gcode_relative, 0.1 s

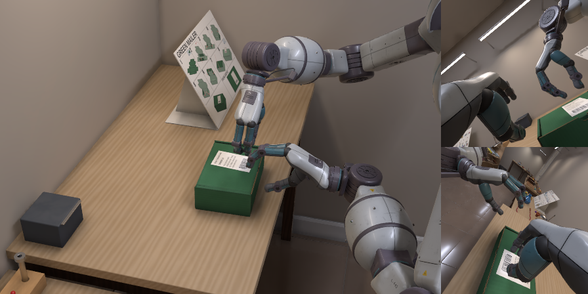R 600 -19 136, 4 -1 -100, 13 99 0, 30, tips 21 33 153, 30 83 155, 6 83 154. L 527 142 162, 85 4 -53, -52 -3 -85, 70, tips 21 -13 154, 30 -103 155, 6 -103 154. Base. Camera 327 1342 1028, 21 -81 -54, -97 -26 1

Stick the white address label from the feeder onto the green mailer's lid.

T1 G91 G1 X-2.0 Y-15.7 Z10.8 A0.0 B0.0 C0.0 S29.6
T2 G91 G1 X0.0 Y0.0 Z0.0 A0.0 B0.0 C0.0 S70.2
